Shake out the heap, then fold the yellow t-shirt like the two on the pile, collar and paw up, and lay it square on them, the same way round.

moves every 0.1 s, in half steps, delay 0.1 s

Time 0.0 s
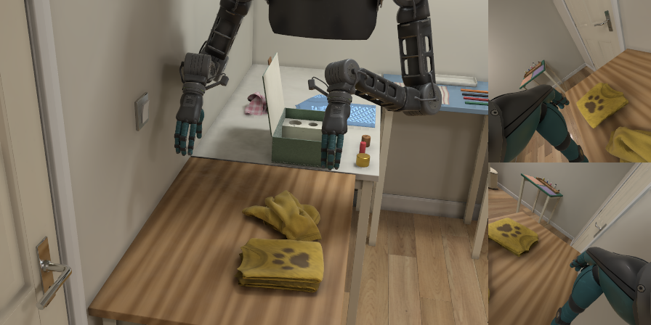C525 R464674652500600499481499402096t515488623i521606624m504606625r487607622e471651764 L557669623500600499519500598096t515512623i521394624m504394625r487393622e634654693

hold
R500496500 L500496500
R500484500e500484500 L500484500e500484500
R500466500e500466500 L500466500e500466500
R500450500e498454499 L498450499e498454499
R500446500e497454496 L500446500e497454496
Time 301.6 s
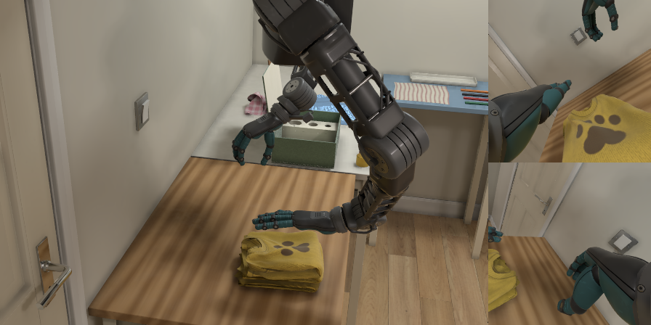C525 R507680635484599494407483469050t515515625i521579625m504579625r487580622e559583716 L529711576453588506587547488029t555396575i527356597m504347602r482355598e569610511

R500546500e500546500 L500546500t501500500e500544500
R500544500e500544500 L500544500e501544498
R500544500e500546500 L500544500t501500500r500499498e500546500
R500542500e499544502 L502542501r500499498e502544497
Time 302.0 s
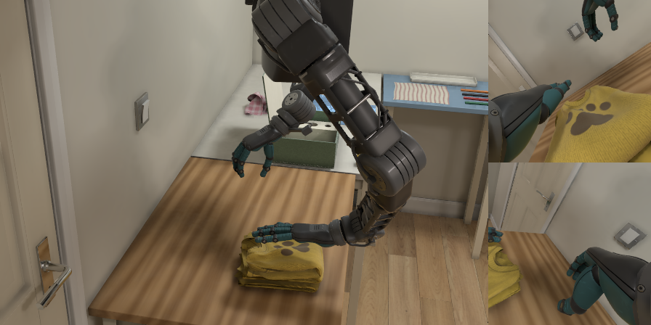C525 R507689634484599494407483469050t515515625i521579625m504579625r487580622e558593716 L529720576453588506587547488029t556396574i527356597m504347602r483356599e569619511

R500534500e497540505 L500534500r500498497e505540491
R500518500e498524503 L500518500r500498497e505524491
Re499508502 Lt499500500
hold
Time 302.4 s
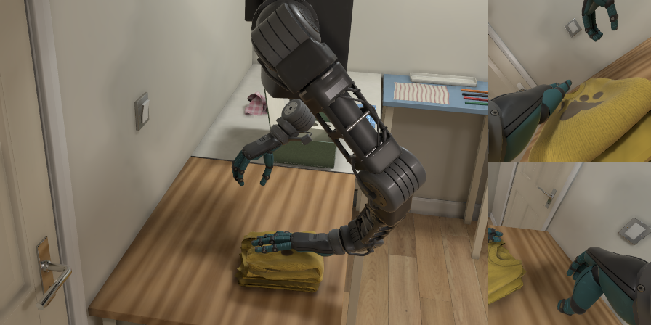C525 R507695634484599494407483469050t515515625i521579625m504579625r487580622e558600717 L529725576454588506588547488030t557396574i527356597m504347602r483358601e570627510

hold
hold
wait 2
R500500500 L497504501
L493508501501500503500
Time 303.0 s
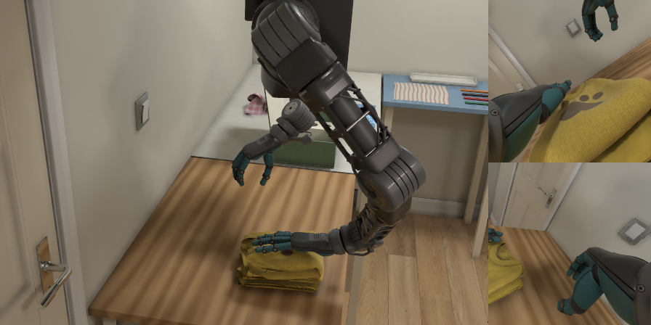C525 R507695634484599494407483469050t515515625i521579625m504579625r487580622e558600717 L529726576453588506588547488030t556396574i527356597m504347602r483358601e570627510

L492510502500500504500
L492510502500500504500
L494510503501500503500
L495510502503500504500
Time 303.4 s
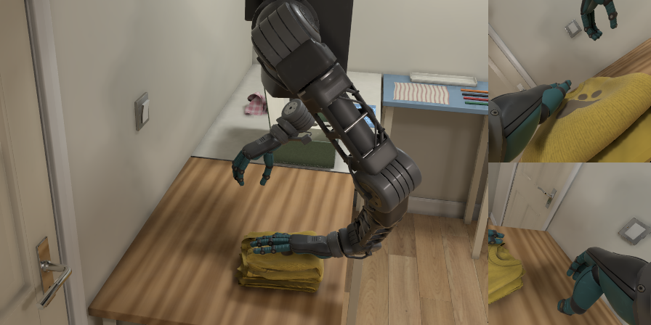C525 R507695634484599494407483469050t515515625i521579625m504579625r487580622e558600717 L527728576451587506586549489030t556396574i527356597m504347602r483358601e568629512

L496510503
L499510502501500503500
L500510500
L500512500
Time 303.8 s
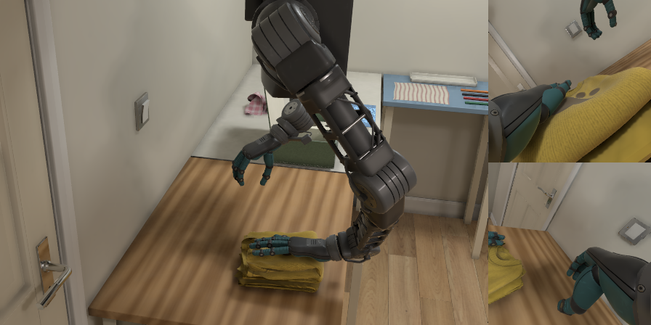C525 R507695634484599494407483469050t515515625i521579625m504579625r487580622e558600717 L527730577449586507585551489030t556396574i527356597m504347602r483358601e566631514

L500512500
L500510500
L500510500
L500512500
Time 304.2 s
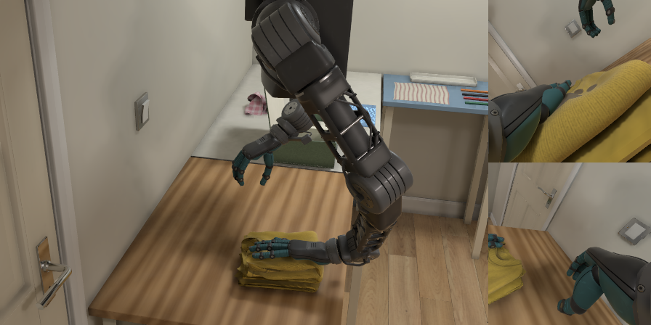C525 R507695634484599494407483469050t515515625i521579625m504579625r487580622e558600717 L527732577449586507585551489030t556396574i527356597m504347602r483358601e565632515

L500512500
L500512500
L500512500
L500512500
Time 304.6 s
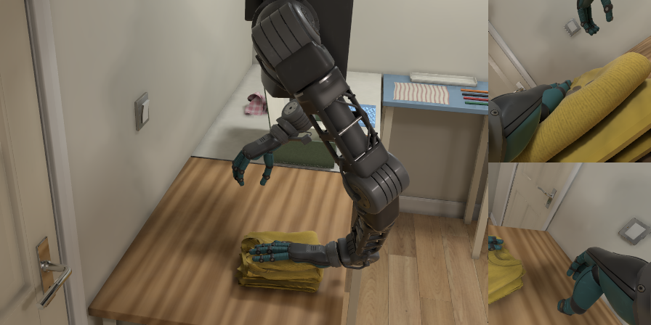C525 R507695634484599494407483469050t515515625i521579625m504579625r487580622e558600717 L527734577449586507585551489030t556396574i527356597m504347602r483358601e564633517

L500512500
L500512500
L500512500t500499500
L500512500
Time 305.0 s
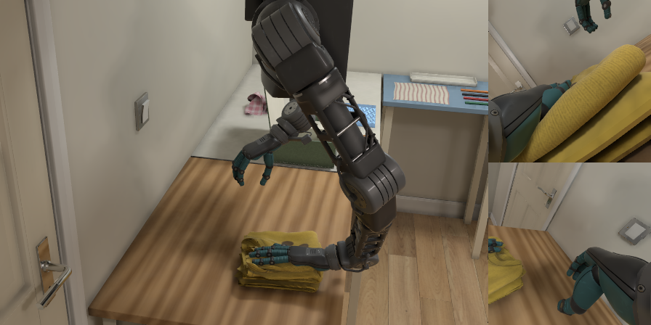C525 R507695634484599494407483469050t515515625i521579625m504579625r487580622e558600717 L527736577449586507585551489030t556396574i527356597m504347602r483358601e563634519

L500514500
L498516499
L500498500r499497496
L499496497r499496495
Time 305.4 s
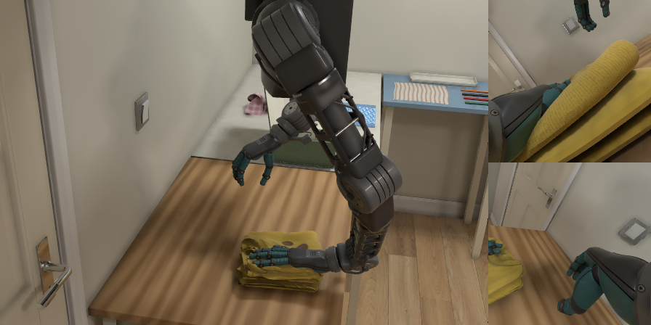C525 R507695634484599494407483469050t515515625i521579625m504579625r487580622e558600717 L527737577450586507586551489029t555396574i527356597m504347602r483358601e563634520

Lr499496494
Lr500497496
hold
Lt499500501
hold
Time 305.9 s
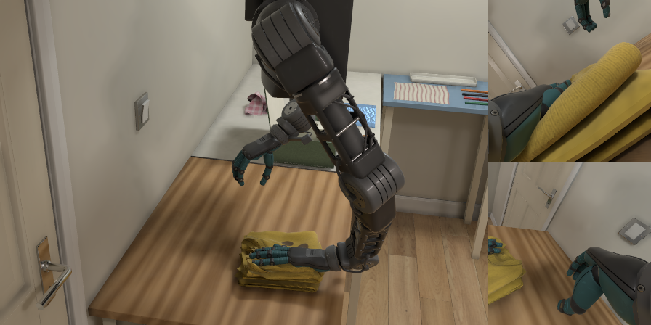C525 R507695634484599494407483469050t515515625i521579625m504579625r487580622e558600717 L527737577450586507585551489029t556396575i527356597m504347602r483357600e563634520

L499504497r500498497
L499506497498500499500t501501500
L499506497497500498500
L501504498497500496500t500501500
L501506498t500500501r500497496
L503506499500500496500r499496495
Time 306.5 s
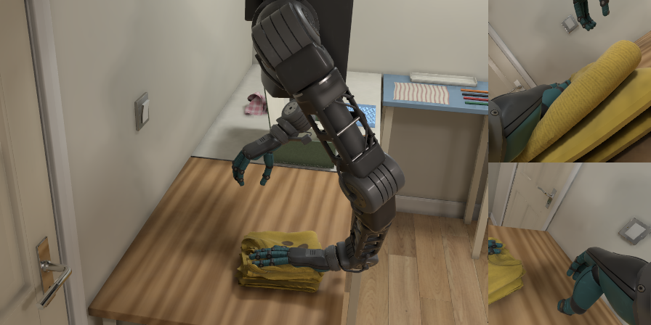C525 R507695634484599494407483469050t515515625i521579625m504579625r487580622e558600717 L527737577451587506586549489030t555396574i527356597m504347602r483358601e563634519

L503506499498500495500r499496494
Lr499496494
L500504496497500496500t500500499r500496494
Lr500497494
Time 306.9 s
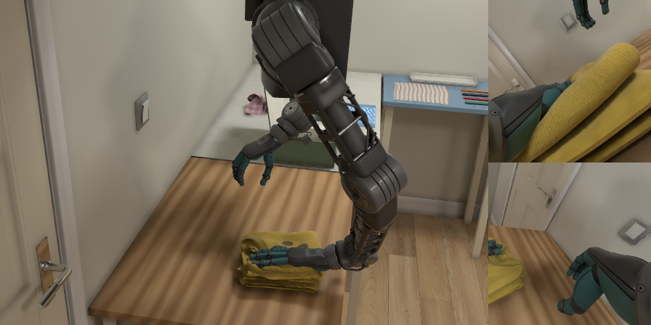C525 R507695634484599494407483469050t515515625i521579625m504579625r487580622e558600717 L527737577454588506588547488030t556396575i527356596m504346601r482356599e564633518

L502506497r500497494
Li500501501r500496493
Lm500501501r500495491
Lr499495490
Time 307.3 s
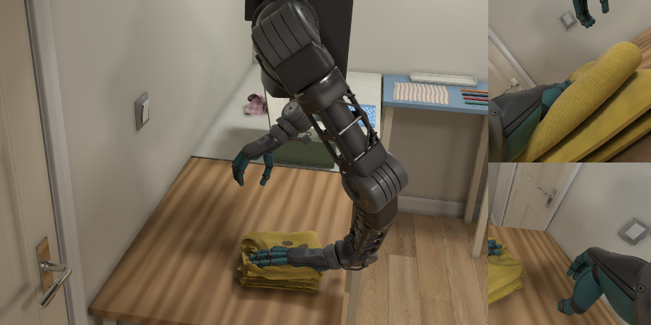C525 R507695634484599494407483469050t515515625i521579625m504579625r487580622e558600717 L528738577455589506588546488030t555396574i527356596m504346601r482354597e564633518

Lr499498496
Lt500500501m500501502r500502502
Li501501501r500503505
Lt500500501r501503505
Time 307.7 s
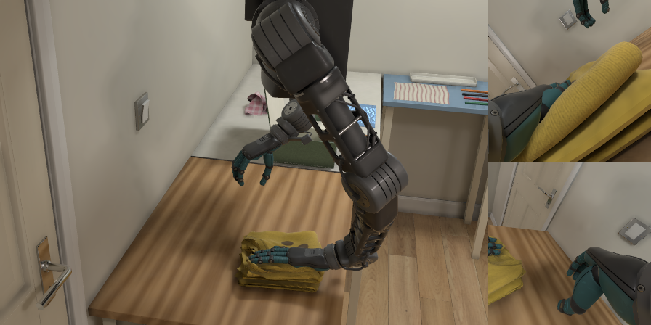C525 R507695634484599494407483469050t515515625i521579625m504579625r487580622e558600717 L528738577455589506588546489030t556396574i527356597m504346601r482352592e564633518

Lr500503504
Li500501501
L500502496t501501500
L500492496m500501501
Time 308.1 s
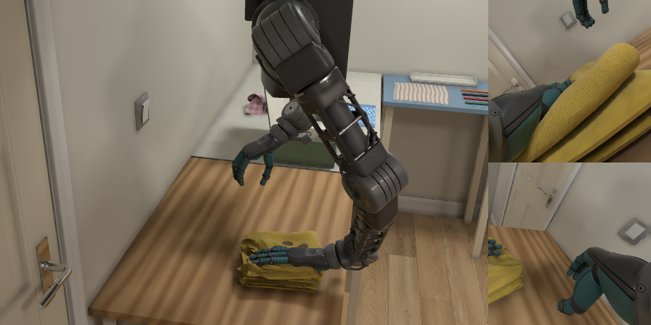C525 R507695635484599494407483469050t515515625i521579625m504579625r487580622e558600717 L528738577455589506588546488030t556396574i527357597m504346602r482355597e564633518

L500476496t500501500
L499460497m499501500
L500448500t499500500i499500500m500500499
L498444499499502497500t499499500
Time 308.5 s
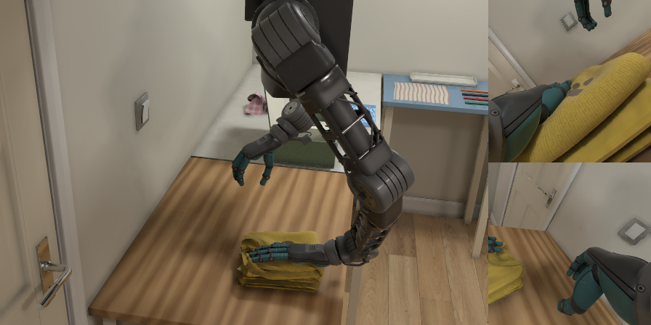C525 R507695634484599494407483469050t515515625i521579625m504579625r487580622e558600717 L528732576455589505588545488029t556397574i527357597m504348603r482355597e569629513

L499444497500504496500t499499500i500499499
L497444494498504495500
L496444491498504495500t500499500
L494444490498506495500e515464453
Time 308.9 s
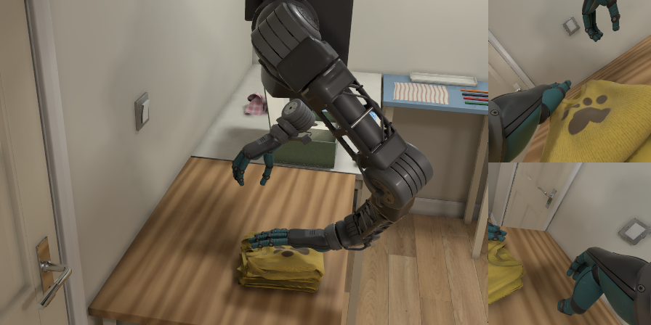C525 R507695634484599494407483469050t515515625i521579625m504579625r487580622e558600717 L528722576458591506589543486029t555396574i527357597m504347602r482355597e573623507

L492444486498506495500
L490446485498506495500t501500500
L491446483500506496500
L489446483500506496500e494470449
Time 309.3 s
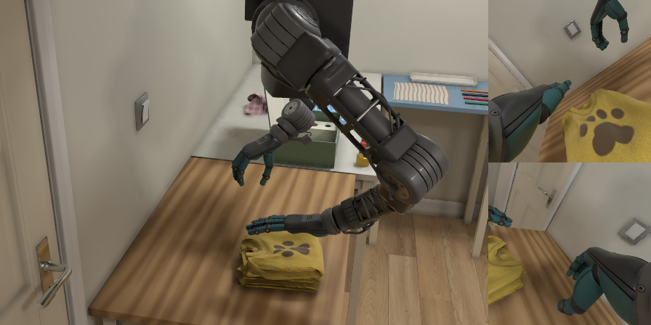C525 R507695634484599494407483469050t515515625i521579625m504579625r487580622e558600717 L526711573462592506591538482029t556396574i527356597m504347602r482355597e576616498

L490450481498504495500e484480446
L490460485498504495500t498500500e482486454
L494474490t498499500e487490470
L498486495t499500500e493494484
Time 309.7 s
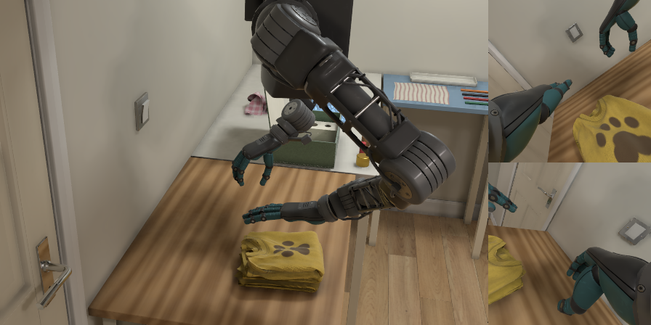C525 R507695634484599494407483469050t515515625i521579625m504579625r487580622e558600717 L524700570467594507591534478030t557397574i527356597m504347602r482355597e574610487

Lt498499500
Lt501500500
Lt500500501
hold
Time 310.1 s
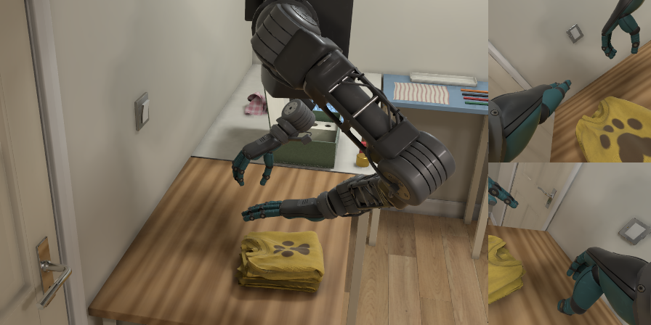C525 R507695634484599494407483469050t515515625i521579625m504579625r487580622e558600717 L524699569467594507591534478029t556396574i527356597m504347602r482355597e573610486

R500494500e500494500 L500496500t501500500e500494500
R500484500e500484500 L500484500t501500500e500484500
R500470500e500470500 L500470500e500470500
R500458500e500460500 L500458500t501500500e501458498
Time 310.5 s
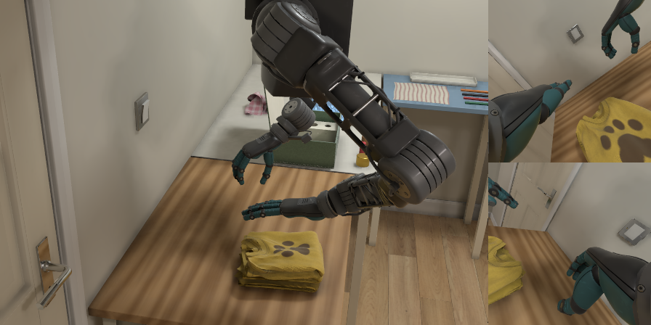C525 R507693634484599494407483469050t515515625i521579625m504579625r487580622e558599717 L524698569466594507591534478030t557397574i527356597m504347602r482355597e573609486

R500446500e498450503 L500446500t499500500e502452497
R500446500e498452503 L499446502e500452496
R500452500e499454502 L500452500t497499500e501454498
R500458500e500458500 L500458500t499499500e500456500
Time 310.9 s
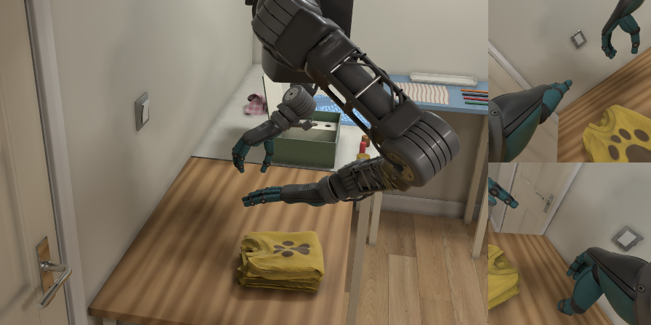C525 R507682634484599494407483468050t515515625i521579625m504579625r487580622e558587718 L524687569467594507591534478030t557397574i527356597m504347602r482355597e573597485

R500462500e501458498 L500460500e499458502
R500458500e500456500 L499456502t502501500e500456500
R500454500e500454500 L500456500t501500500e500454500
R500454500e500454500 L500456500t499500500e500454500
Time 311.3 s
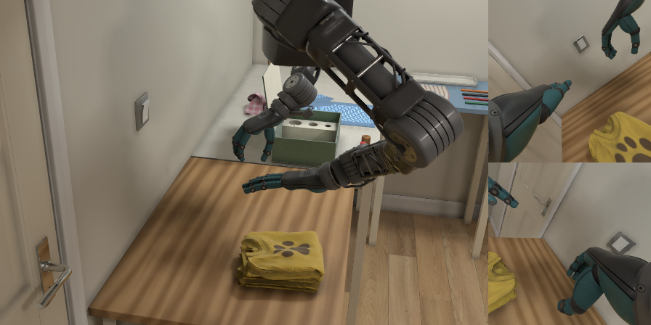C525 R507674634484599494407483469050t515515625i521579625m504579625r487580622e558578718 L524678569467594507591534478030t556396574i527356597m504347602r482355597e573588485

R500456500e501454498 L500456500e500454500
R500454500e500454500 L500454500t501500500e500454500
R500454500e500454500 L500454500t499499500e501454498
R500456500e500456500 L500456500e501456498
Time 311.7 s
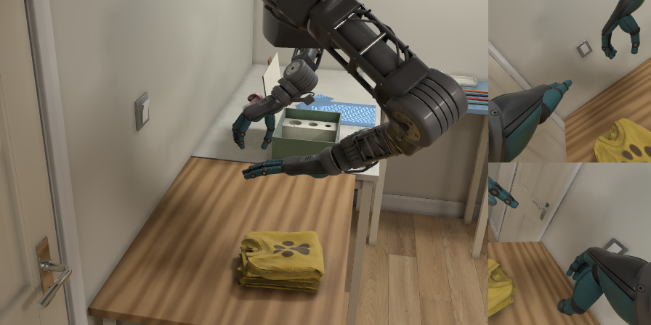C525 R507664634484599494407483469050t515515625i521579625m504579625r487580622e558569718 L524669569467594507591534478030t557397574i527356597m504347602r482355597e573579486

R500462500e501460498 L500462500t500500499e500458500
R500472500e503466495 L500472500t501500500e498466503
Lt499500500
hold
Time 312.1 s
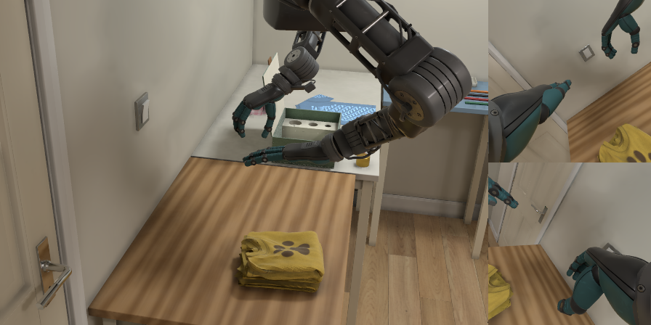C525 R507657635484599494407483469050t515515625i521579625m504579625r487580622e558562717 L524662569467594507591534478030t557396574i527356597m504347602r482355597e573573486

R500500500
hold
hold
hold
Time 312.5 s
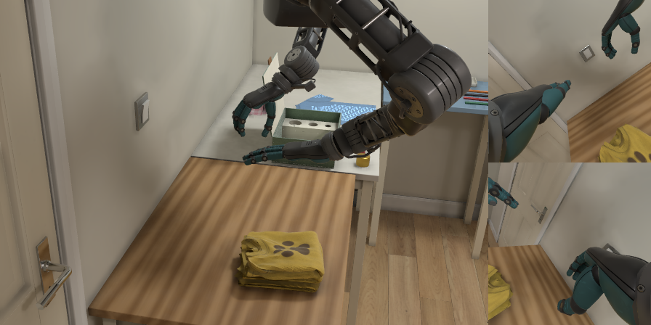C525 R507657634484599494407483469050t515515625i521579625m504579625r487580622e558563717 L524662569466594507591534478029t555396574i527356597m504347602r482355597e573573486

Rt500490500i500510500m500510500r500510500
Rt500478500i500522500m500522500r500518500
Rt500476499i500522500m500525500r500522500
Rt500482498r500515499
Ri500507498r500510499
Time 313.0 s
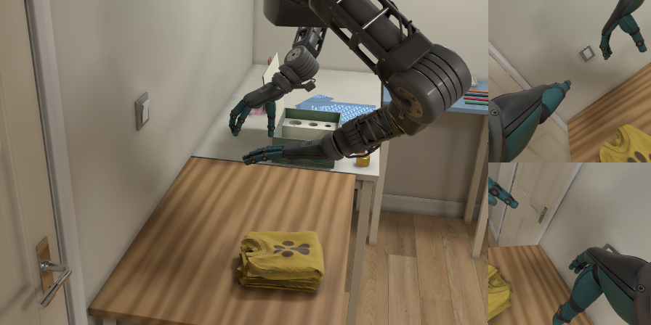C525 R507657634484599494407483469096t515491624i521603625m504604626r487602622e558563717 L524662569466594507591534478029t555396574i527356597m504347602r482355597e573573486

hold
Rm500501500r500503500
hold
hold
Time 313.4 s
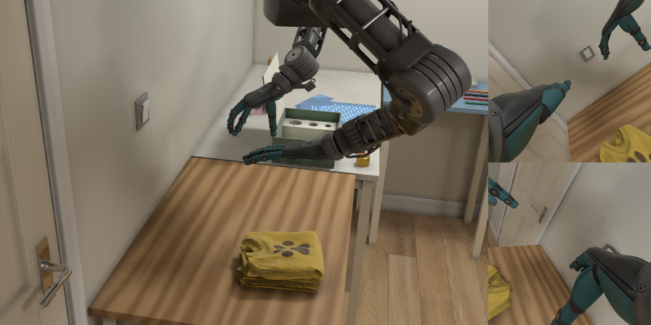C525 R507657634484599494407483469096t515488623i521602625m504606625r487607622e558563717 L524662569466594507591534478029t555396574i527356597m504347602r482355597e573573486

hold
hold
hold
hold
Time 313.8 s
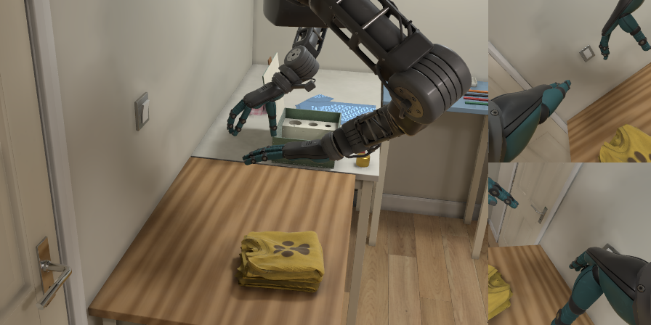C525 R507657634484599494407483469096t515488623i521602626m504606625r487607622e558563717 L524662569466594507591534478029t555396574i527356597m504347602r482355597e573573486

hold
hold
hold
hold
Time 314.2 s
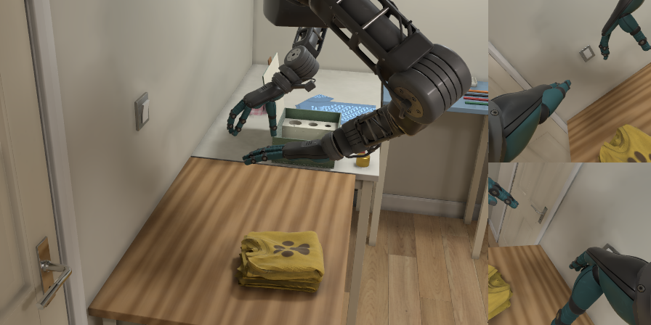C525 R507657634484599494407483469096t515488623i521602626m504606625r487607622e558563717 L524662569466594507591534478029t555396574i527356597m504347602r482355597e573573486

done
